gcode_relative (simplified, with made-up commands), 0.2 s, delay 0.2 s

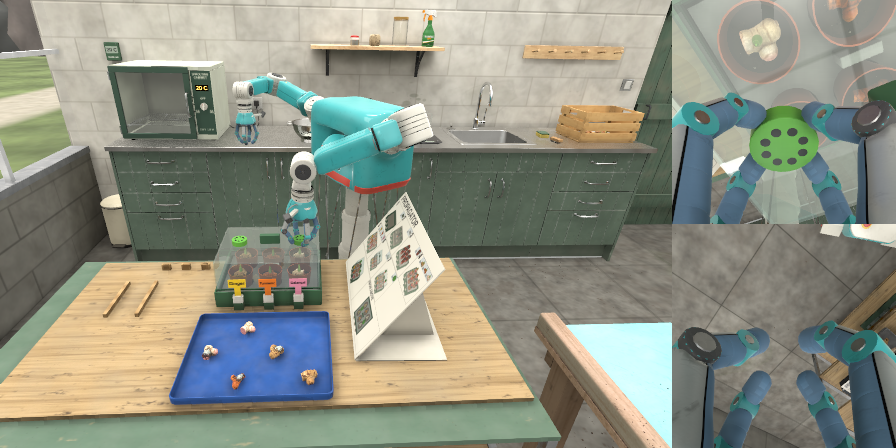R 327 -394 246, 0 0 -100, 58 81 0, 30, tips 0 -22 123, 22 0 124, 0 22 123, -22 0 123. L 465 392 162, 4 -6 -100, 99 -11 4, 35, tips 0 24 122, 24 0 122, 0 -24 122, -24 0 122. Base. Camera 893 1264 692, -47 -76 -45, -85 52 2

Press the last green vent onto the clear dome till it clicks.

T1 G91 G1 X0.4 Y0.0 Z-0.1 A0.0 B0.0 C0.0 S29.7
T2 G91 G1 X0.3 Y0.0 Z4.9 A0.0 B0.0 C0.0 S37.5
T2 M100 (thumb) 0.0 6.1 2.1
T2 M100 (index) 8.9 0.0 2.7
T2 M100 (middle) 0.0 -9.0 2.8
T2 M100 (ring) -9.0 0.0 2.7
